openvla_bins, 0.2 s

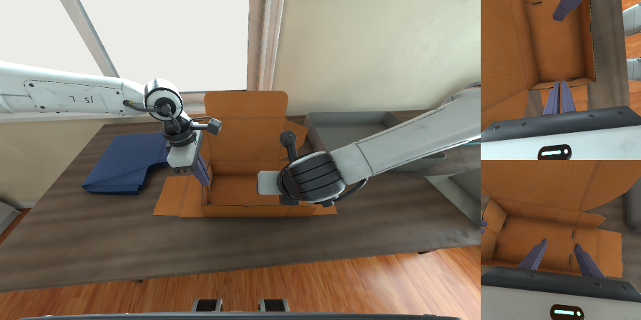R 96 81 484, -4 22 97, 100 1 4, 72. L -107 61 488, 14 67 73, 1 73 -68, 6. Base. Head 0 47. Camera 1277, 0 -68 -73

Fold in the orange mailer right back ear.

156 119 128 121 119 130 81 128 128 128 128 128 128 18 128 128 128 128 128
